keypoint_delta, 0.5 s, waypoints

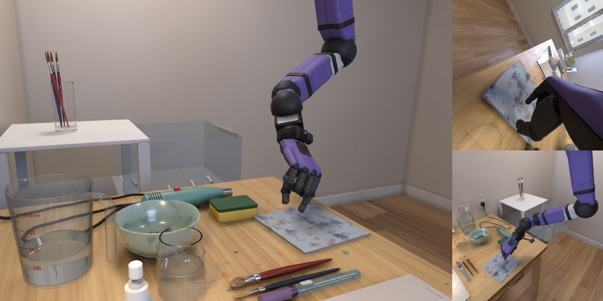R 156 292 735, -30 94 -16, 49 0 -87, 18, tips 14 22 122, 15 73 123, 6 36 87, -9 31 78, -18 32 70. Camera 327, 0 23 97, 100 -2 0

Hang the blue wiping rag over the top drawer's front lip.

R496518502500501500500501500t500500500i500500500m499500499r500500500l501500500
